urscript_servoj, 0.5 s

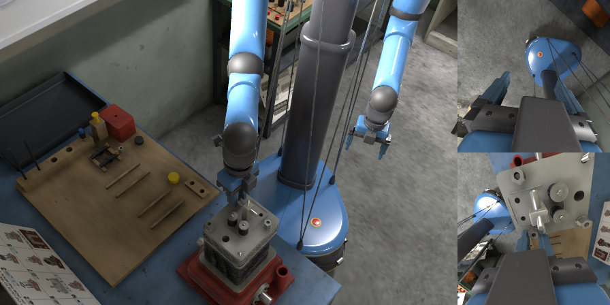R joints -16 31 80 0 -111 -49, 586 -66 1064, -1 0 -100, 91 -42 -1, 21. L joints 1 -44 123 0 -79 -1, 160 216 891, 0 0 -100, 0 -100 0, 94. Torso joints 836. Base. Camera 1204 125 2040, -59 -21 -78, -35 94 2
servoj([-0.2871, 0.5433, 1.3908, 0.0023, -1.9396, -0.8485]) # right
rq_move(197) # right
servoj([0.0164, -0.7656, 2.1396, 0.0026, -1.3717, -0.0185]) # left
rq_move(0) # left
set_torso([0.836])
set_base([0.000, 0.000, 0.0000])

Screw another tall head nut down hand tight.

servoj([-0.2888, 0.5448, 1.3892, 0.0026, -1.9404, -0.8561]) # right
rq_move(235) # right
servoj([0.0151, -0.7656, 2.1395, 0.0017, -1.3712, -0.0171]) # left
set_base([0.000, 0.000, -0.0001])
